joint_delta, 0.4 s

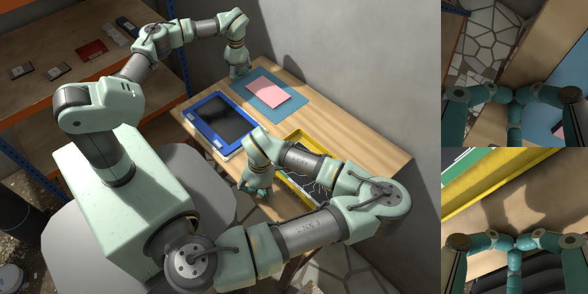R joints 92 26 -98 134 -125 101 47, 326 -75 820, 0 1 -100, -86 -51 0, 6, tips 0 -10 133, 10 6 133, -10 5 133. L joints 89 41 -93 63 -122 104 -40, 605 363 820, 0 0 -100, 87 -49 0, 6, tips 0 10 133, 10 -6 133, -10 -6 133. Torso joints 259. Base. Camera 32 -373 1644, 30 49 -82, 79 -61 -8

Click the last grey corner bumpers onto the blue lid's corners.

R499500499500499500500494t500511491i485491486m515492486 L499500500499500500500494t500491491i486508487m514508487 B500500500
